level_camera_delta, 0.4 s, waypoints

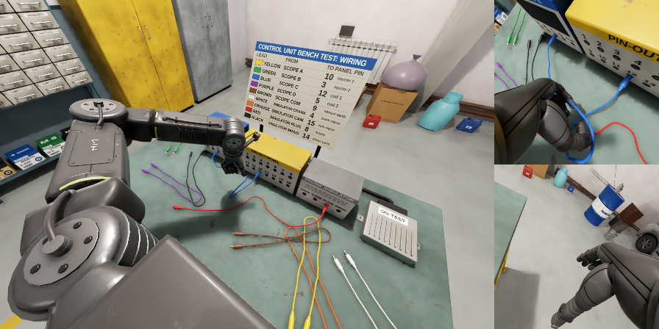R 587 418 -90, -3 100 5, 90 0 43, 81, tips 13 -10 103, 18 89 104, 3 90 105, -11 90 102, -24 88 86. L -25 491 418, 35 88 -32, 57 -47 -67, 15, tips 14 -21 90, 14 -60 92, 5 -37 64, -8 -33 56, -18 -33 50. Base. Head 35 46. Camera 604, 0 72 69, 100 0 0

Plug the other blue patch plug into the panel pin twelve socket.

R500500500t500500500i500500500r500500500 L497499502500500500533t499521511i498471509m499501499r500500500l500500500 B500500500 E499500
